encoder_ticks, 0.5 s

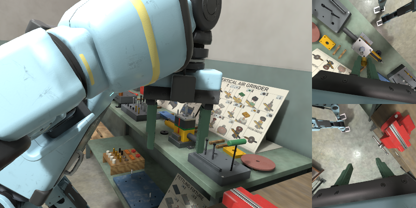R joints 157 78 -93 122 -64 115 -40, 344 -383 258, -1 -1 -100, 100 0 -1, 68. L joints -2 138 44 116 -52 76 -70, 423 238 215, -1 1 -100, -85 52 1, 17. Torso joints 387. Base. Camera 314 -738 407, -2 97 -24, 100 3 7
3833,2936,985,3434,1324,3353,1587,68,2026,3620,2546,3371,1453,2911,1255,17,387,0,0,2048

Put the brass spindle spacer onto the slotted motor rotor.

3833,2936,985,3434,1324,3353,1587,68,1970,3616,2599,3373,1420,2914,1298,0,388,0,0,2048
